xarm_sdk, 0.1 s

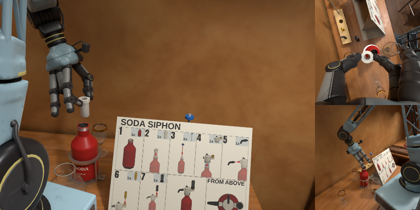R 492 100 297, -4 -45 -89, -100 8 1, 29, tips 0 -28 176, 30 98 176, 0 24 178, -30 102 174. Camera -153 -309 632, 88 22 -43, 27 -96 7
arm.set_servo_cartesian([492.0, 100.2, 297.4, 179.6, -26.9, -94.6])
arm.set_gripper_position(163)
arm.move_thumb(0.0, -28.4, 175.5)
arm.move_index(30.3, 98.0, 175.5)
arm.move_middle(0.0, 24.1, 177.8)
arm.move_ring(-30.3, 101.9, 174.0)

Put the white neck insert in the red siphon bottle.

arm.set_servo_cartesian([489.5, 99.3, 296.7, 179.4, -26.8, -94.6])
arm.set_gripper_position(82)
arm.move_thumb(0.0, -17.3, 172.5)
arm.move_middle(0.0, 6.9, 171.6)
arm.move_ring(-30.3, 107.9, 169.6)
